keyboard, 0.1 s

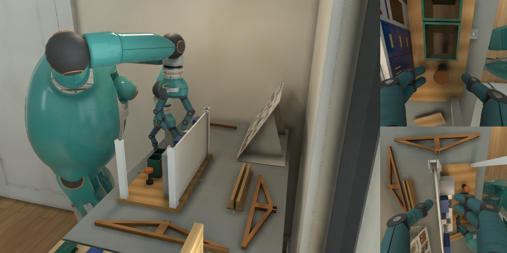R -51 341 922, 0 100 0, -95 0 31, 40, tips 0 -29 145, 12 28 146, -12 28 146. L -100 526 1156, 2 100 -2, -95 3 32, 70, tips 0 44 145, 12 -43 146, -12 -43 147. Base. Camera 584, 0 35 94, 100 1 0

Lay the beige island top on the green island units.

L> r7
